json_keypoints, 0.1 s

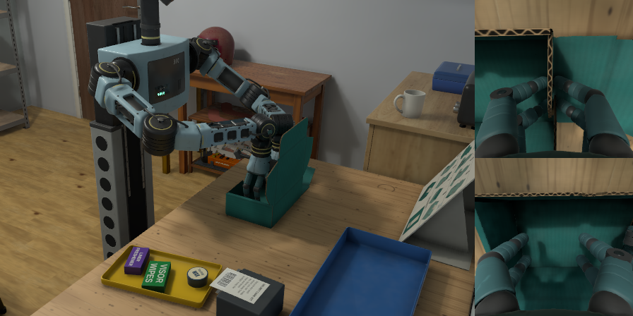R 517 -69 60, -1 0 -100, -3 100 0, 69, tips 19 -43 132, 19 43 131, -19 42 131, -19 -43 131. L 515 84 19, 4 0 -100, -1 100 0, 4, tips 18 6 129, 19 -14 126, -19 -9 125, -19 11 125. Base. Camera 1129 -1275 798, -45 79 -42, 86 51 3
{"right": {"points": [518.1, -68.6, 179.7, 518.3, -113.5, 59.8, 516.1, -24.3, 59.6], "thumb": [18.7, -42.8, 131.5], "index": [18.6, 42.6, 131.3], "middle": [-18.6, 42.5, 131.2], "ring": [-18.6, -43.1, 130.9]}, "left": {"points": [510.3, 84.4, 138.7, 514.5, 96.1, 18.7, 514.7, 72.0, 18.8], "thumb": [18.4, 6.3, 128.6], "index": [18.6, -14.0, 125.8], "middle": [-18.6, -8.7, 125.0], "ring": [-18.6, 11.4, 125.4]}, "base": [0.0, 0.0, 0.000]}

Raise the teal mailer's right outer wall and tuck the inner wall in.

{"right": {"points": [517.4, -69.1, 138.2, 518.4, -113.8, 18.2, 516.0, -24.1, 18.3], "thumb": [18.7, -43.0, 131.5], "index": [18.6, 43.0, 131.3], "middle": [-18.6, 42.8, 131.2], "ring": [-18.6, -43.4, 131.6]}, "left": {"points": [510.6, 86.8, 174.7, 514.6, 109.9, 54.6, 514.9, 61.5, 55.0], "thumb": [18.3, 20.5, 130.6], "index": [18.6, -24.3, 129.9], "middle": [-18.6, -20.0, 130.0], "ring": [-18.6, 22.2, 130.4]}}
